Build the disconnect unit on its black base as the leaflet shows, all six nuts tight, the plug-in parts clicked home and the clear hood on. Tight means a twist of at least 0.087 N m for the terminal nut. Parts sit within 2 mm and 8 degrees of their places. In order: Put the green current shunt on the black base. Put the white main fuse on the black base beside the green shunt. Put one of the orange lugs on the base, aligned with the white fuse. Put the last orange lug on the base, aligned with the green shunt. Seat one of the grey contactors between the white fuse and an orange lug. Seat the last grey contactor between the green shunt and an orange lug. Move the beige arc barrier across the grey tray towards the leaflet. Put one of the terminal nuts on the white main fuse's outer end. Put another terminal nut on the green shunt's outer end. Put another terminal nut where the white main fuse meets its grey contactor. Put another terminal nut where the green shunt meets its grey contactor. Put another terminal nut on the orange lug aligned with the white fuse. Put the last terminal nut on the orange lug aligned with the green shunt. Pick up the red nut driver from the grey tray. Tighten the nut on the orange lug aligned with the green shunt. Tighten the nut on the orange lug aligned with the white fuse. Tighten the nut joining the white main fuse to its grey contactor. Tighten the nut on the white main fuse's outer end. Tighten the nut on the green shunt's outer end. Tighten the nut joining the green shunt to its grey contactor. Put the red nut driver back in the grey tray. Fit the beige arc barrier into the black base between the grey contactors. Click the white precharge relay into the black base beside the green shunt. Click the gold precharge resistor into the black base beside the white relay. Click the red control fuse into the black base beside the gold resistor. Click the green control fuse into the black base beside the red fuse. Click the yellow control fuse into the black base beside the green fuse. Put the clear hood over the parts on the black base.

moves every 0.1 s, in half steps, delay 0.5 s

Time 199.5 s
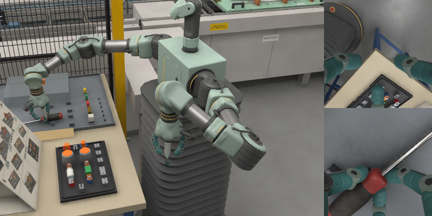C533 R362784652504600502443501582022t500478646i514510645m486510645e417702685 L510715507500600500492500400047t500532646i527484646m473484647e567686479

R527412479492512496500i490485492m510489494
R553404457486522493500
R576412434478534488500t500520490i487484490m511487493
R592424421474542486500t500522489i485483488m513486491
R599436414472546480500t500524487i483482486m515485489
R604444411473548477500
R605446408472546476500t500522488m514485490
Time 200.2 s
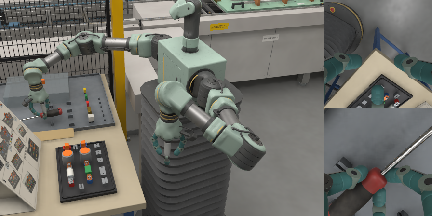C533 R365774649506600499447504585022t500477646i515509645m486510645e417696689 L510715507500600500492500400047t500532646i527484646m473484647e567686479

R605448408472546473500
R603448409474546472500
R605448408474546469500t500525487i483481486 L501496504m501501499
R605448408476544468500 L483492518504502502500t500497499i495503499m506504498
R606450410477544465500t500524487m514484489 L462486537508504504500t500498500i499501500m501501499
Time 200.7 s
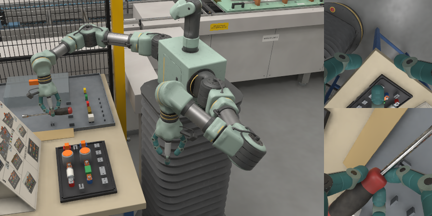C533 R384761632514597479476524594021t500478646i514509644m486510645e420693698 L510715507500600500492500400047t500532646i527484646m473484647e567686479

R604450411477542462500m514484490 L436480560514508507500t500496499i495503498m505503498
R603450409477542462500 L417474577518510509500t500500501i501499501m498499501
R603450409478540460500 L403470589522512512500
R605450408479538458500 L398468595523512513500
R606450410480536456500 L397466598523512513500
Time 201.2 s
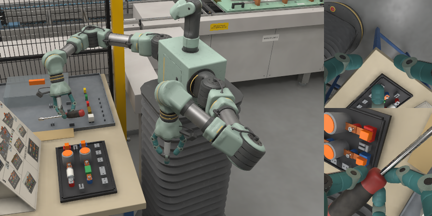C533 R404751613523588457511541590021t500477646i514508644m486510645e421697702 L508715509499600502491502400041t500530646i525486646m476486646e565686479

R607450409480534453500i484480486m513484491 L397466598524512515500
R607448409480534453500 L397466598523512516500
R605450408482532452500 L397468598523512516500
R605452408482530452500 L397470598523512516500
R603458409484528451500i485481487m511484491 L400476596522512514500
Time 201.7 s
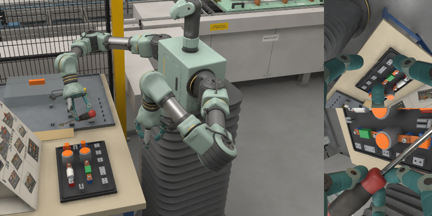C533 R424742594530573439546545577021t500477646i514508644m486510645e421703699 L490710525493599515483514402043t500530647i526485647m475485647e540688479

R592472421484522455500 L412488584519510514500
R576490437487518463500 L429500567515508512500
R550498459490510475500 L457506543
R527500479496506486500 L480504523506502506500
hold
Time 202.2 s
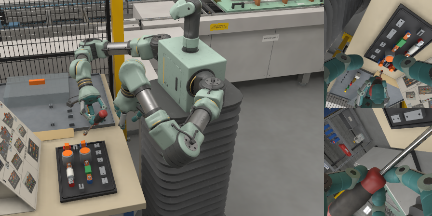C533 R444732575536554424573534559021t500477646i514508644m486509645e419711689 L469704545486594531473527407043t500530647i526485647m474485647e515691486

Rt501525486i485480486m510484491
hold
hold
Ri486480487m509484492
L503498501
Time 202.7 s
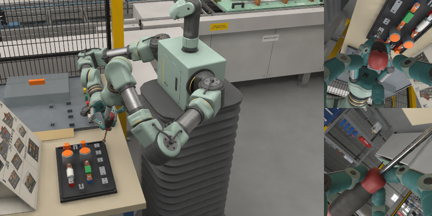C533 R454731566538543418583523551021t500477646i514508644m486509645e420718683 L459704554482591538469531410043t500530647i526485647m474485647e506694491

R504498502 L502498499
hold
R504498502
Rt501526486i486481487m508484492
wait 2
L501518512499500503500
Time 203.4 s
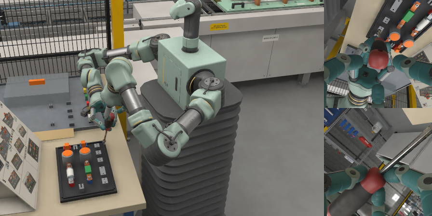C533 R454731566538543418583523551021t500477646i515507644m486509645e420718683 L459704553482591538468532411043t500530647i526485647m474485647e506694491

R503498501t501526486m507483493 L497536521501500504500e489542509
L493556529501500504500
L490562531501500504500
L488562529
L489556527
L493536519
hold
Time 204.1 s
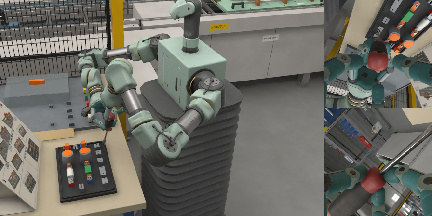C533 R454731566538543418583523551021t500477646i514507644m486509645e420718683 L458707555481590538468531411043t500530647i526485647m474485647e505699492

hold
hold
Rt501527485i486482488m507483493
Lt500495500i495503500m504502500
hold
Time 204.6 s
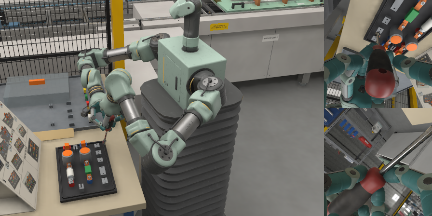C533 R454732566538543418583523551021t500477646i514507644m486508645e420718683 L456718560480590538468531411043t500530647i526485647m474485647e504707494

Lt500495500i495503500m504503500
Lt500499500i495503500m504503500
Li495503500m504503500
Li495503500m505502500
Li500500499m505502500
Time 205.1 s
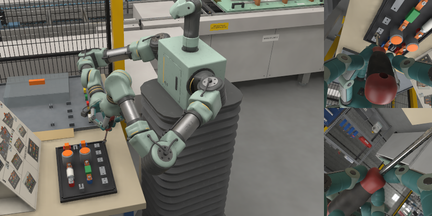C533 R454731566538543418583523551021t500477646i514507644m485508645e420718683 L456719560480590538468531411037t500526647i523487647m477486647e504707494

Li500500499m505502500
Lt500495498i492505497m505503498
Lt500486495i481511491m514509492
Lt500481492i475514486m520512487
Li477513487
Rt501521490i488490493m508491495 Li478513487
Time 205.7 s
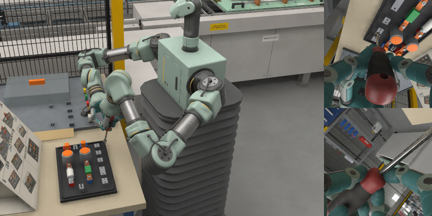C533 R454732566538543418583523551021t500477646i514507644m485508645e420718683 L456719560479590538468531411030t500526647i520489647m483490647e504707494

Rt500507497i496495498m502495499
Rt500499500i501500500m499500500 Li479514487
Rt500498500i502500500m498500500
Rt500497500i503501500m497501500
Rt500497500i504501500m496502500
Rt500494500i509505501m490505501
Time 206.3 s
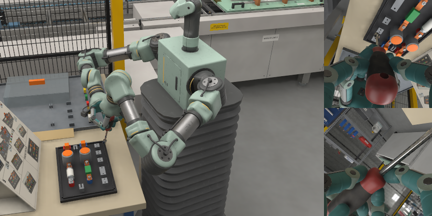C533 R454731566538543418583523551021t500477646i514508644m485509645e420718683 L456719560480590538468531411026t500525647i517490647m484491646e504707494

Rt500496500i509505501
Rt500499500i507504501
Ri503502501
R501496504
R492486524i501501501
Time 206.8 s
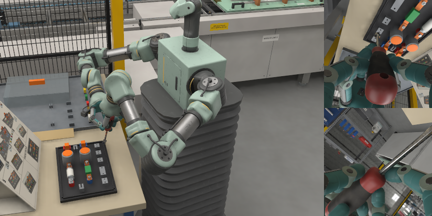C533 R454731566538543418583523551030t500472646i517510645m482511646e420718683 L456719560480590538468531411026t500525647i517490647m484491646e503707494

R480474549
R465466581510502501500
R456464607522506500500t500496500i504502500m496502500
R449476621540512499500t500487500i511507500m489507500
R446492628558518497500t500480500i518510500m482511500 L501498504499496498500
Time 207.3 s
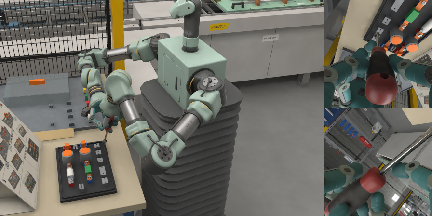C533 R454731567538543418583523551044t500470646i525514646m474515647e420718683 L456719560480590538468531411026t500525647i517490647m484491646e503707494

R446504631571524498500t500475500i522513500m478513500 L484498516499476488500i480515487
R444512629578528501500i517510500e507398543 L466498532498452475500
R443514630580532504500 L442498553496422462500
R443516630579536507500 L425500572492400452500
R444516632577540511500 L415498581489384452500e384440604
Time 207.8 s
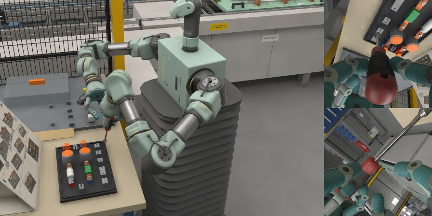C533 R446727584535553423585517550059t500462646i532519647m468519647e422707700 L456719560480590538468531411026t500525647i517490647m484491646e503707494

R444516632577542514500 L411500586486376454500e392426611
R447518625572542517500 L411500586482370459500e403426621
R450516616566540519500 L412504584481368465500t500480491i477516486m521512487
R458512596556534518500 L414514580478372471500t500477489i474517483m523514484
R468510574544526516500 L419528574477380477500t500475487i472519480m525515482
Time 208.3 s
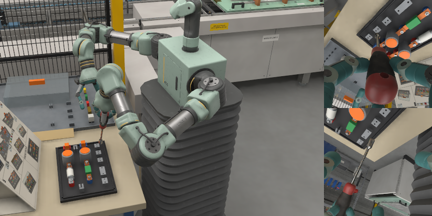C533 R434730610522586453594495535103t500440646i551530647m449530647e424689708 L447719568485595529513531406026t500525647i517490647m485491646e487701506

R481506547529518512500 L441542556481410486500
L465548533488442493500
L487538513t500476488
Lt500479490i474517483m522514485
L504506499t500483493i479515488m517511490
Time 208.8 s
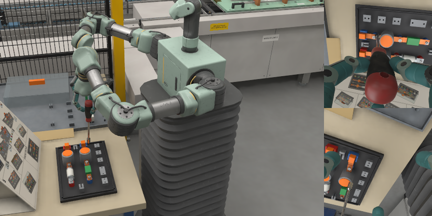C533 R424734633506599488600495509103t500440646i552530647m449530647e426681710 L430720583495599510581509443026t500525647i517490647m485491646e472690526

L504500499500500500500
hold
Lt500482492i479515487
L503496501
hold
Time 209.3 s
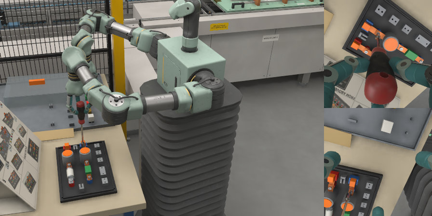C533 R421735639500600500600500500103t500440646i552530647m449530647e426678709 L422728590500600500598500481025t500524646i518490647m485491645e466692539

hold
R506496494 L505494497
hold
hold
hold
